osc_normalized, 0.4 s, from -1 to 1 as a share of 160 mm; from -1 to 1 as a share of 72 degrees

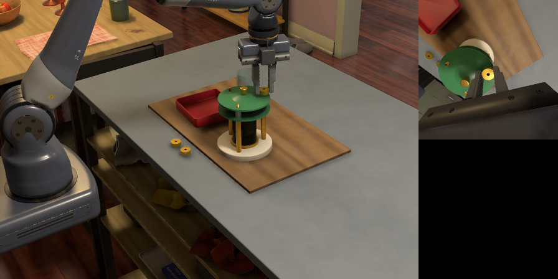R 579 -150 166, 0 -1 -100, 92 -38 0, 23. Base. Camera -214 -1224 842, 44 73 -52, 85 -53 -4

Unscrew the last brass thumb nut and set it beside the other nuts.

[0.002, -0.003, 0.002, 0.004, -0.003, 0.667, 1.00, 0.000, 0.000, 0.000]
